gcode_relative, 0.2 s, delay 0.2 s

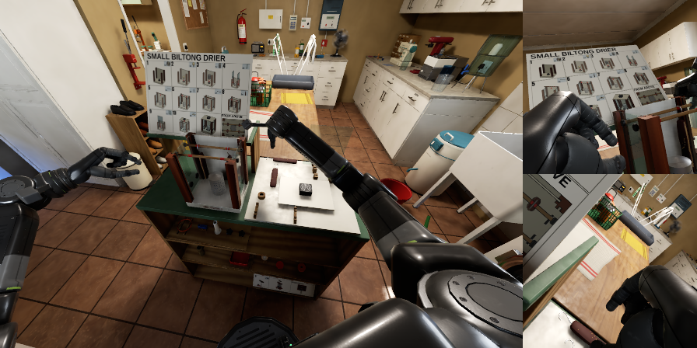R 637 -277 199, 27 -10 -96, 89 -34 29, 23, tips 15 21 125, 15 74 126, 6 43 73, -10 40 66, -22 39 59. L 580 196 238, 12 -82 -57, -60 40 -70, 4, tips 15 -33 125, 15 -61 126, 6 -44 74, -10 -40 66, -21 -39 60. Base. Head -20 42. Camera 72 -28 577, 70 -25 -67, -34 -94 0

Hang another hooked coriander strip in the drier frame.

T1 G91 G1 X16.7 Y-29.2 Z-30.0 A1.7 B3.6 C-1.8 S22.9
T2 G91 G1 X0.0 Y0.0 Z0.0 A0.0 B0.0 C0.0 S3.7
